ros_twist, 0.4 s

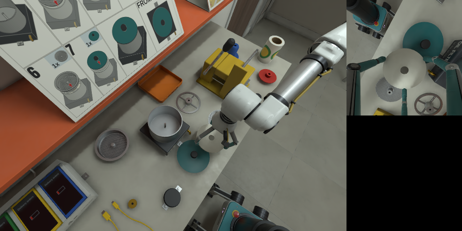R 465 -193 60, 0 1 -100, 100 -8 0, 122, tips 0 -67 199, 59 34 200, -58 34 200. Camera 508 110 725, 20 -40 -89, -84 -53 5

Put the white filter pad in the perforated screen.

twist: {linear: {x: -0.013, y: -0.208, z: -0.014}, angular: {x: 0.00, y: 0.00, z: 0.00}}
gripper: {position: 0.108}
thumb: {thumb_x: 0.000, thumb_y: 0.000, thumb_z: 0.000}
index: {index_x: 0.000, index_y: 0.000, index_z: 0.000}
middle: {middle_x: 0.000, middle_y: 0.000, middle_z: 0.000}
